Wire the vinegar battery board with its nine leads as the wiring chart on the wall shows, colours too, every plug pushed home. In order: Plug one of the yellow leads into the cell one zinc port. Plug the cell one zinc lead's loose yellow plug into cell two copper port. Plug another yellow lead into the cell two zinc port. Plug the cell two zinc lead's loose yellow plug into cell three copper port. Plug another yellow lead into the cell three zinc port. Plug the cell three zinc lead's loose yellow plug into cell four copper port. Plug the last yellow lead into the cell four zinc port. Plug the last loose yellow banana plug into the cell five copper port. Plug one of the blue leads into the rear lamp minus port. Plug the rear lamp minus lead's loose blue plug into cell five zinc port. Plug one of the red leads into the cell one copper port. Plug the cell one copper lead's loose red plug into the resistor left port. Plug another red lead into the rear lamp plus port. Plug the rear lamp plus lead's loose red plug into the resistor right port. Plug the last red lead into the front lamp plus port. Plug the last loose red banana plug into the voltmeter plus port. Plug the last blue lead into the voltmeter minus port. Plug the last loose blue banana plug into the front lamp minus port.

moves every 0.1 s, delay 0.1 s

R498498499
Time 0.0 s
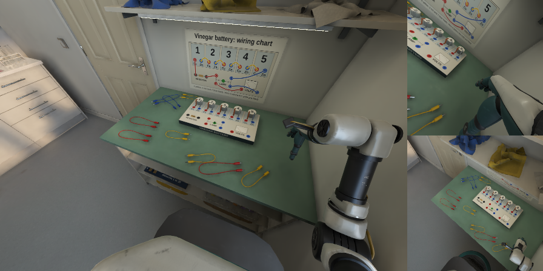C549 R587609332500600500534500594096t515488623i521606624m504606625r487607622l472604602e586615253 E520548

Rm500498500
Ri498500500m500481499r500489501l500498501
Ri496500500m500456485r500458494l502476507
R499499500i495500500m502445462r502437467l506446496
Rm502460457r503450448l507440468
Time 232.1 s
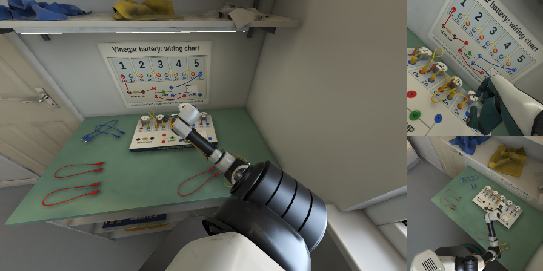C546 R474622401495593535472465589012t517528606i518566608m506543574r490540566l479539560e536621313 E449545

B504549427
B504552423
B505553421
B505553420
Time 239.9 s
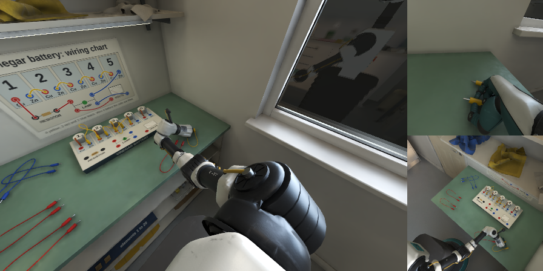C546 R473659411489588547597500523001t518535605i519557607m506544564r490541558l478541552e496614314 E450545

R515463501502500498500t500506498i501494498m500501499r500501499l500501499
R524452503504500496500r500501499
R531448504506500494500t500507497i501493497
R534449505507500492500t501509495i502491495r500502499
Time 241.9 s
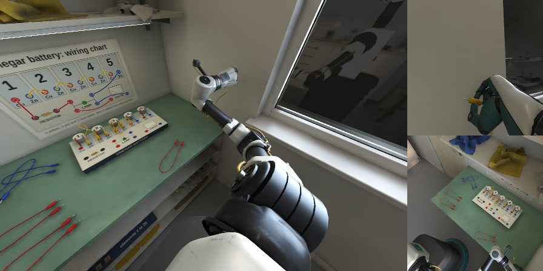C546 R533572422527552581583445508002t518534606i518557608m506545562r490543556l478542551e548600331 E450545

hold
hold
hold
hold
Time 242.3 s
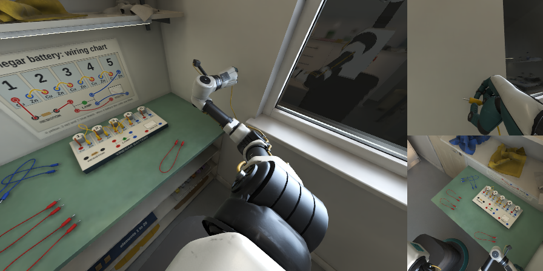C546 R533572422527552581583445508002t518534606i518557608m506545562r490543556l478542551e549599331 E450545

hold
B502497506
B505490517
B509482532
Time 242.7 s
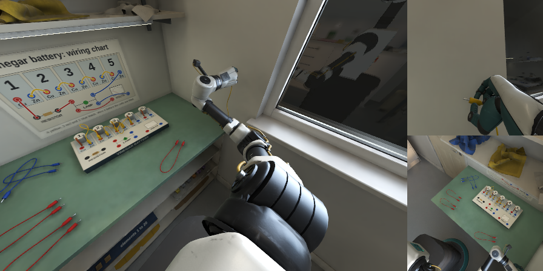C546 R533572423527552581583445507002t518534606i518557608m506545562r490543556l478542551e549600331 E450545

B513474546
B517468557
B520464565
B522461570
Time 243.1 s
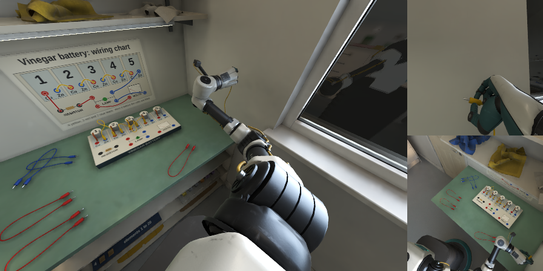C546 R533573423527552581583445508002t518534606i518557608m506545562r490543556l478542551e550599328 E450545

B523459574
B523460574
B521463569
B519467562
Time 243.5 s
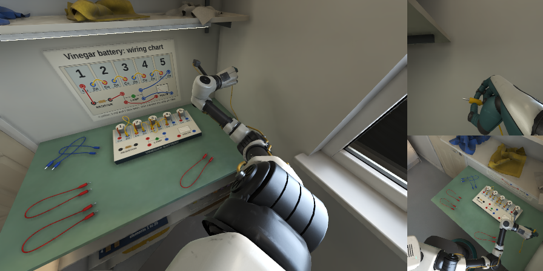C546 R533573422527552581583445508002t518534606i518557608m506545562r490543556l478542551e550599327 E449545

B516471553
B512477542
B508485528
B504493513
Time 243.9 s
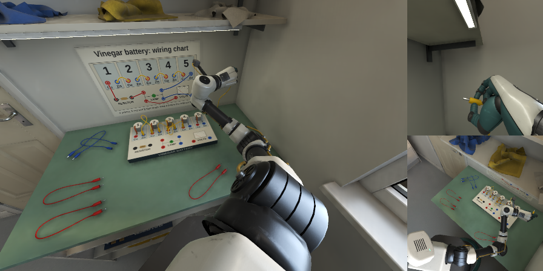C546 R533573421528552581583445508002t518534606i518557608m506545562r490543556l478542551e549600328 E450545

Rt500506498i502493496
hold
Ri501493496
hold
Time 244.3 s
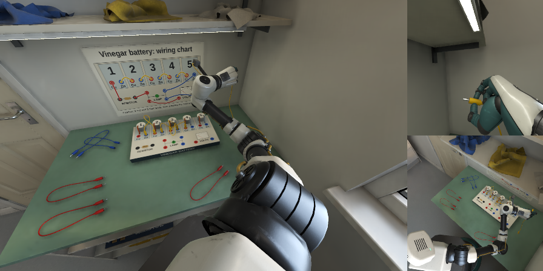C546 R533572422527552581583444507002t518534606i520557608m506545562r490543556l478542551e549599331 E450545

hold
hold
hold
hold
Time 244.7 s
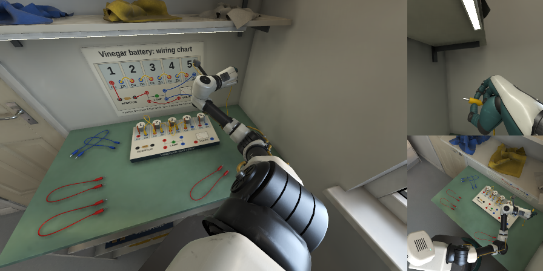C546 R533573422527552581583445508002t518534606i518557608m506545562r490543556l478542551e549599331 E450545

hold
hold
hold
hold
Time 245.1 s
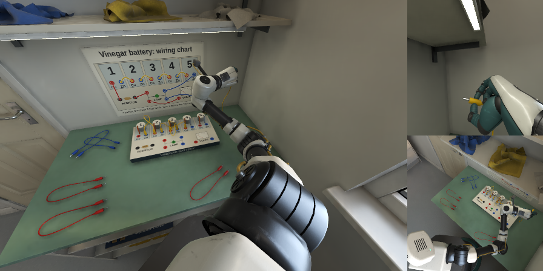C546 R533572422527552581583445508002t518534606i518557608m506545562r490543556l478542551e549599331 E450545

hold
hold
hold
hold
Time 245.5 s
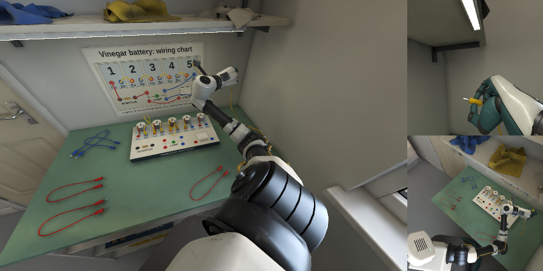C546 R533573422527552581583445508002t518534606i518557608m506545562r490543556l478542551e549599331 E450545

hold
hold
R500499499498500500500
R501499498495499499500
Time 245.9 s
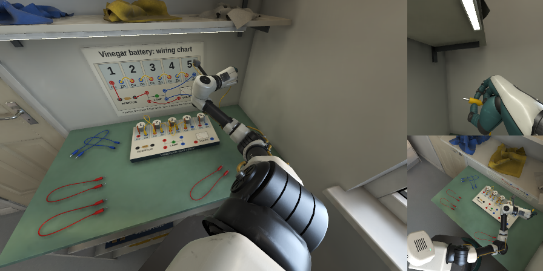C546 R533573422527552581583445508002t518534606i518557608m506545562r490543556l478542551e549599331 E450545

R502499498491499498500
R502500497488498497500
R502501497484497496500
R503501498481495495500
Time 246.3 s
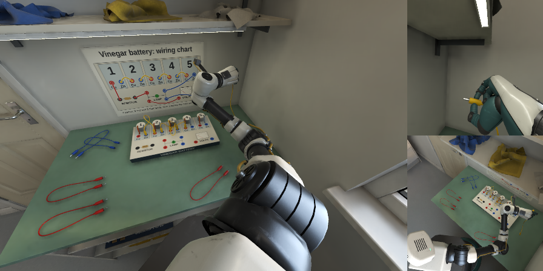C546 R534574422527562573581444518002t518534606i518557608m506545562r490543556l478542551e550598332 E450545

R503502498478493493500
R502502497475491491500
R501504495472488490500
R501504495470485489500
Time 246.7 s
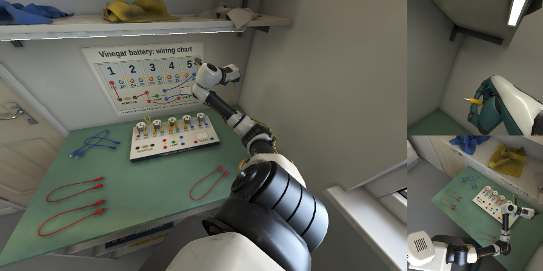C546 R535576420529581552571446545002t518534606i518557608m506545562r490543556l478542551e552593334 E450545

R502504495470483488500t500508496
R502504495471482487500t501510495i502491495
R503505494471480487500t501511494i502490494
R504506494471479488500t500507497i501494497
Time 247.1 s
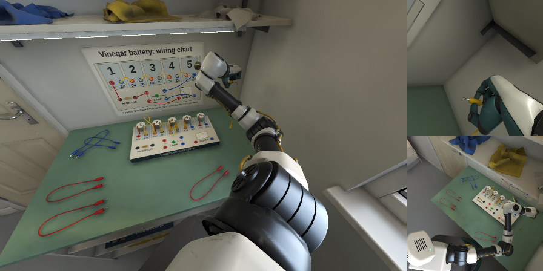C546 R537580417535591522547463580002t518534606i519557607m506545562r490543556l478542551e555586336 E450545

R505507492472479488500i501493497
R505508491473479490500i501494497
R503513491475481493500t500507496i501493496
R500519491478484498500t501509495i502491495
